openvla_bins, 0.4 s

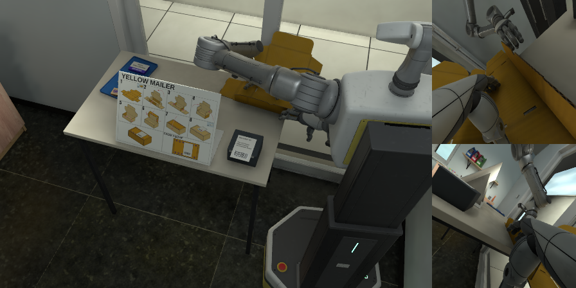R 335 -62 1684, -40 33 86, -75 -66 -9, 104, tips 7 -26 125, 25 129 124, 7 130 124, -11 115 126. L 206 -233 1815, 3 53 85, -94 -27 21, 104, tips 7 25 127, 24 -131 123, 6 -130 122, -11 -130 121. Base. Camera 2090, -1 -61 -79

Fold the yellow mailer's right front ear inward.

134 137 128 133 122 130 255 128 128 128 128 128 128 128 128 128 128 137 125 128 128 128 128 128 128 255 128 127 128 128 128 128 128 128 128 128 128 128 128 128 128
